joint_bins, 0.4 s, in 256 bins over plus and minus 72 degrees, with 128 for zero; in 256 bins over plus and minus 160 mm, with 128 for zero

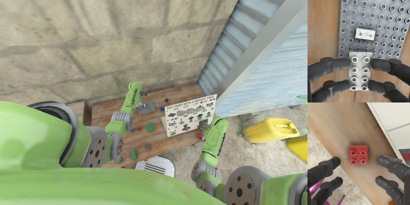R joints 19 -12 28 74 145 110 127, 414 -315 43, 0 0 -100, 100 -4 0, 54, tips 18 -35 146, 18 35 147, -18 35 147, -18 -35 147. L joints 10 13 29 41 30 -99 56, 551 282 55, 0 1 -100, -81 -58 -1, 26, tips 19 23 129, 18 -19 130, -18 -20 130, -18 22 131. Torso joints 779. Base. Camera 100 17 892, 51 14 -85, 25 -97 0

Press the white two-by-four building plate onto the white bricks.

128 128 128 128 128 128 128 110 128 128 128 128 128 128 128 128 128 128 128 128 123 136 120 121 124 137 122 22 128 128 128 128 128 128 128 129 127 128 128 128 128 128 128 128
